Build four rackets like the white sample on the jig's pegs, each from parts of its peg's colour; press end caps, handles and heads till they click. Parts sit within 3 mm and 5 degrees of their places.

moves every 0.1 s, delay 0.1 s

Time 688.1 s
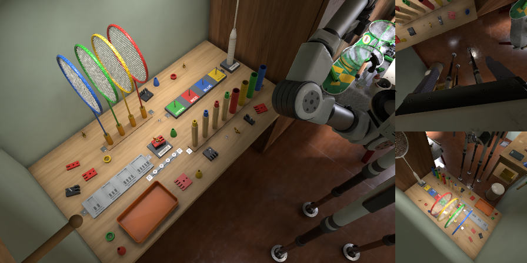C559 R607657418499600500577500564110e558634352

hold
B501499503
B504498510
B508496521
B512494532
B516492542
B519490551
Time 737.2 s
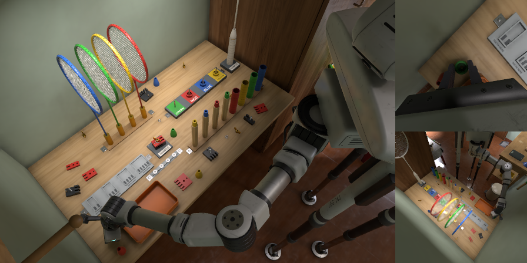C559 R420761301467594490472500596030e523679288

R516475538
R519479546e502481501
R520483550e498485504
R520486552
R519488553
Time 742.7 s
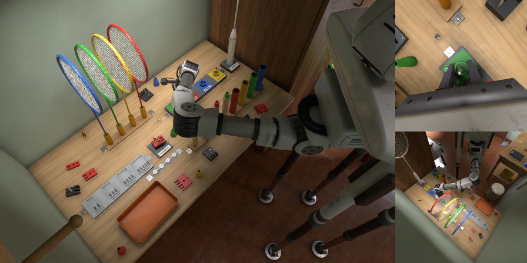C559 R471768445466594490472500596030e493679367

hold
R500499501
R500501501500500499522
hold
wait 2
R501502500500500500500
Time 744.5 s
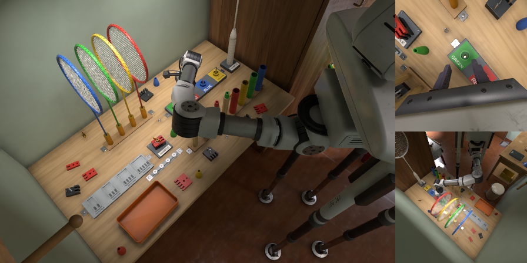C559 R479751443473596491469500595048e493670361

R532456476502497493500
R534458474502497493500e506482467
R536462471502498494500
R536467470502498494500
R537477470502498493500
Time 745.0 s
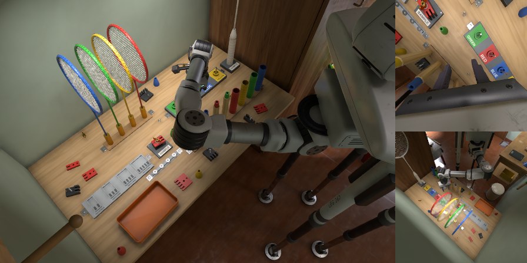C559 R495729430484599495465499594048e496659345

R536487473502498493500
R533503479502498494500
R529517487502498494500
R523529495501498494500
R516534500501498495500
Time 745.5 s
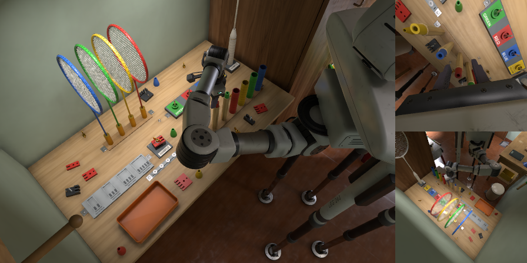C559 R512726419494600499462499593048e499658332

R510534502
R504529501501499498500
R501520500
R500513500
hold
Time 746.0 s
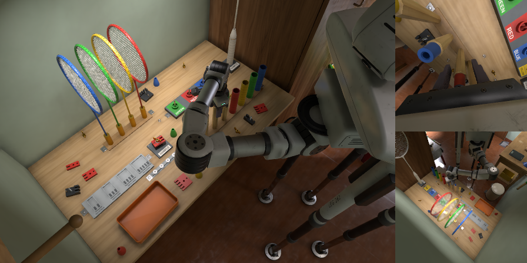C559 R517741419499600500460500592048e496666333

R500502500
hold
hold
R500500500500500500464
hold
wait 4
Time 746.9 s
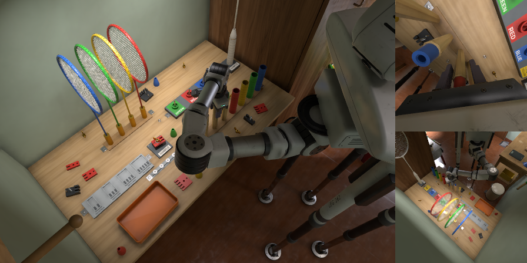C559 R517742419499600500460500592032e496667333

hold
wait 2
R500499501
R500497501
R500493501
R500485500
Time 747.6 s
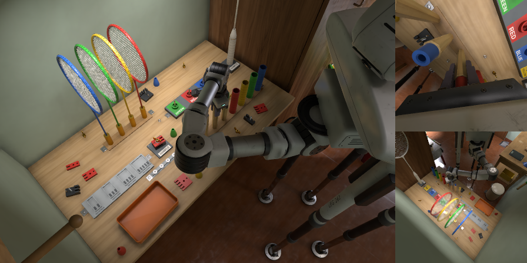C559 R517742419500600499460501592023e496667333

R500477500
R500471501
R500469500
R500473500
R500481500
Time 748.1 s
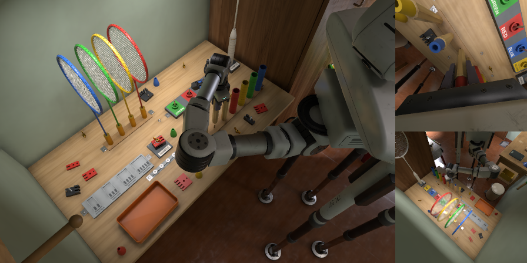C559 R517730419499600500460500592023e498661332

R500489500
hold
R500499500
hold
hold
R496499505
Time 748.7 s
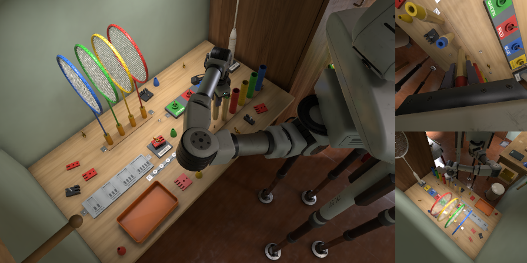C559 R517725419499600500460500592023e499658331

R492497512
R485494523
R479491531
R475487537
R473485540
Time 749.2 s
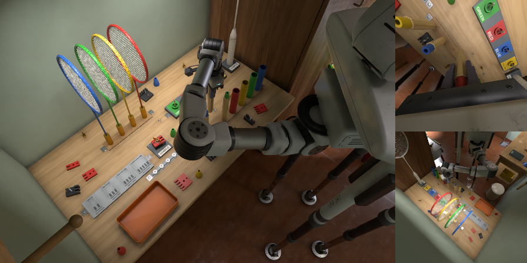C559 R510722429500600500460500592023e497658339

R472484542
R472486543
R472491543
R472497541
R475505537
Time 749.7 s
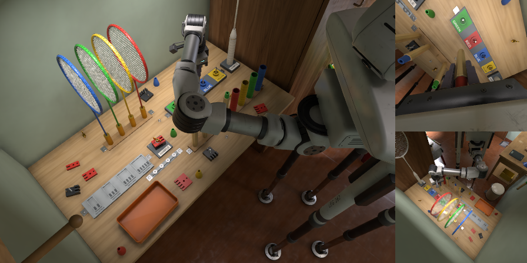C559 R496715450500600499460501592023e495658358

R480512531
R486518521
R491519511
R496515505
R499510502
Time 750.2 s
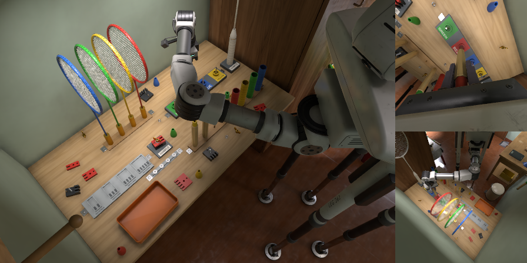C559 R488722462500600500460500592023e495663372

R500505500
hold
hold
hold
R501505500
R502510500
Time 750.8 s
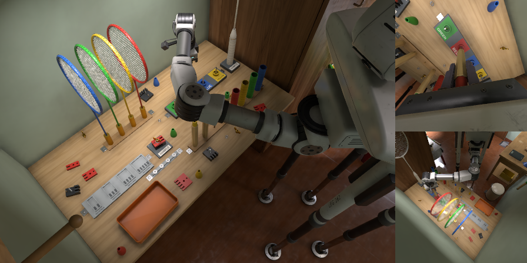C559 R488724462500600500460500592023e495664372

R502513500
R500514500
R500519500
R500524500
R500524501
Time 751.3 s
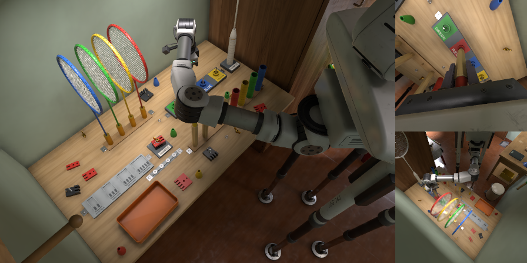C559 R489731462500600500460500592023e495667372

R500521500
R500517500
R500514500
R500516500
R500521500
